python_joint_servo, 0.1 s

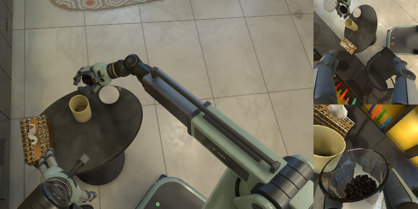R joints 14 68 205 71 -51 -50, 773 -170 849, 65 59 -47, 73 -31 61, 13, tips 0 -32 144, 12 -4 143, -12 -1 143. L joints 1 115 11 15 -103 0, 490 114 1152, 21 -25 -95, -97 5 -23, 126, tips 0 75 145, 12 -74 147, -12 -74 147. Torso joints 688. Camera 337 112 1880, 12 -36 -93, -80 -58 12
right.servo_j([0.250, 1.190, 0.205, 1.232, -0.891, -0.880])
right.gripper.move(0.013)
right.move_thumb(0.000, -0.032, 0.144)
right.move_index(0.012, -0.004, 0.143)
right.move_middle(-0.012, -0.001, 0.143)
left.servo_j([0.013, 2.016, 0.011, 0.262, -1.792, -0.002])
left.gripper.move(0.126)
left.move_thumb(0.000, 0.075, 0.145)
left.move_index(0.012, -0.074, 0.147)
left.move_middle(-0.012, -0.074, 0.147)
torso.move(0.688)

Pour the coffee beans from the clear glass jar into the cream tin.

right.servo_j([0.227, 1.214, 0.210, 1.164, -0.883, -0.914])
right.gripper.move(0.000)
right.move_thumb(0.000, -0.022, 0.142)
right.move_index(0.012, -0.015, 0.137)
right.move_middle(-0.012, -0.011, 0.139)
